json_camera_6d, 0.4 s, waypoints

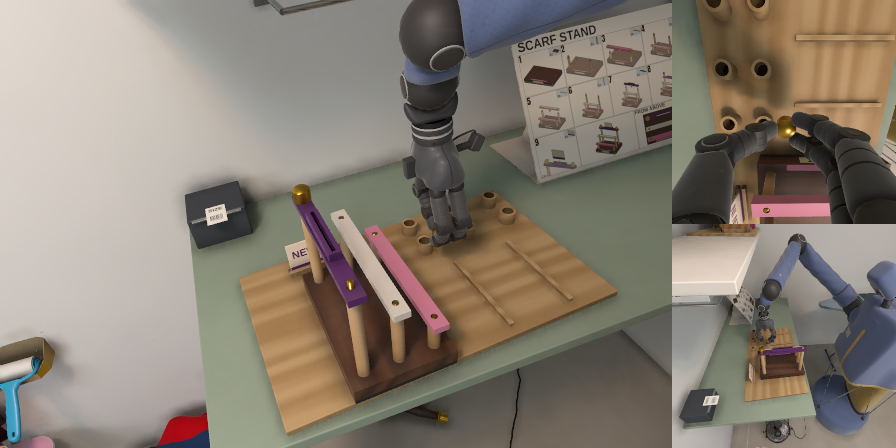R 177 6 797, 19 76 62, 29 56 -78, 15, tips 0 -19 176, 15 19 178, -15 18 178. Base. Camera 607, -12 -78 -62
{"arm": {"position": [0.177, 0.006, 0.797], "rotation": [0.939, -0.324, 0.118, 0.290, 0.558, -0.777], "gripper": 0.015, "thumb": [0.000, -0.019, 0.176], "index": [0.015, 0.019, 0.178], "middle": [-0.015, 0.018, 0.178]}, "base": [0.000, 0.000, 0.000]}

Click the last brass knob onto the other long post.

{"arm": {"position": [0.133, 0.009, 0.709], "rotation": [0.860, -0.435, 0.267, 0.474, 0.488, -0.733], "gripper": 0.000, "thumb": [0.000, -0.009, 0.172], "index": [0.015, 0.010, 0.175], "middle": [-0.015, 0.008, 0.175]}, "base": [0.000, 0.000, 0.000]}
